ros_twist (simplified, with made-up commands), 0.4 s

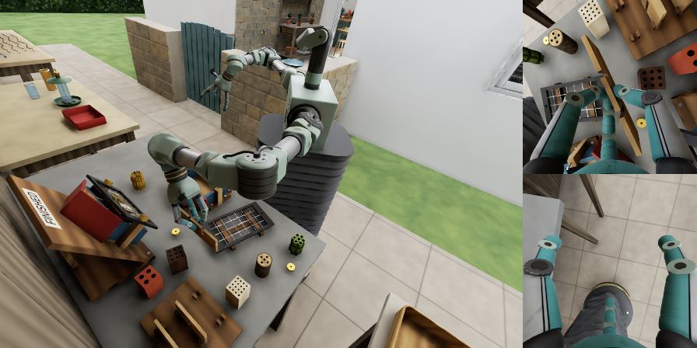R 492 -316 198, 46 -10 -88, -73 -60 -31, 142, tips 0 -82 147, 71 41 147, -71 41 147. L 346 518 152, -40 30 -87, 57 82 2, 2, tips 0 13 146, 6 -4 145, -4 -5 145. Base. Camera 179 963 738, -1 -78 -63, -99 -8 11

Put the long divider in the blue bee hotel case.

right_twist: {linear: {x: 0.000, y: -0.001, z: 0.000}, angular: {x: 0.00, y: 0.00, z: 0.00}}
right_gripper: {position: 0.142}
right_thumb: {thumb_x: 0.000, thumb_y: 0.000, thumb_z: 0.000}
right_index: {index_x: 0.000, index_y: 0.000, index_z: 0.000}
right_middle: {middle_x: 0.000, middle_y: 0.000, middle_z: 0.000}
left_twist: {linear: {x: 0.109, y: -0.251, z: -0.001}, angular: {x: 0.00, y: 0.00, z: 0.00}}
left_gripper: {position: 0.019}
left_thumb: {thumb_x: 0.000, thumb_y: 0.000, thumb_z: 0.000}
left_index: {index_x: 0.000, index_y: 0.000, index_z: 0.000}
left_middle: {middle_x: 0.000, middle_y: 0.000, middle_z: 0.000}
cmd_vel: {linear: {x: 0.000, y: 0.000}, angular: {z: 0.000}}
